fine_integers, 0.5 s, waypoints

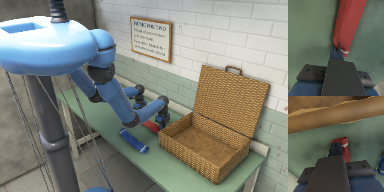R 543 -122 848, 0 0 -100, -100 0 0, 3. L 542 111 847, -1 0 -100, -100 0 1, 2. Base. Camera -353 -995 1772, 57 67 -47, 75 -66 -3
54254,-12184,84831,22231,-22193,-26,251,54207,11107,84709,22214,-22125,-48,241,0,0,0

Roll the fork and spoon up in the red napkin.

54359,-12257,84635,22235,-22188,-1,2051,54300,11097,84495,22224,-22133,-58,2041,2,-6,-2
